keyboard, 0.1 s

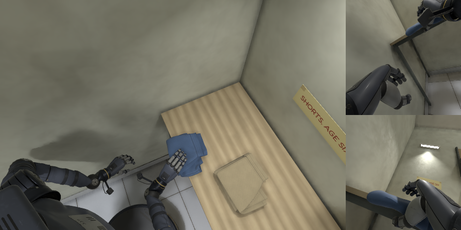R -75 1110 343, 53 31 79, 35 -93 14, 73, tips 15 3 124, 21 93 126, 4 91 125, -13 93 122, -28 94 108. L -350 1254 334, 40 89 20, -56 41 -72, 36, tips 15 -21 124, 21 -72 126, 4 -72 125, -13 -73 122, -28 -75 109. Base. Camera 1916, -8 89 46, 100 9 0

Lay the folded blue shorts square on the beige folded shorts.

R> d2 r2 w1 x8 thumb 0 3 0 index 0 -2 0 middle 0 -2 0 ring 0 -2 0 little 0 -2 0 L> x1
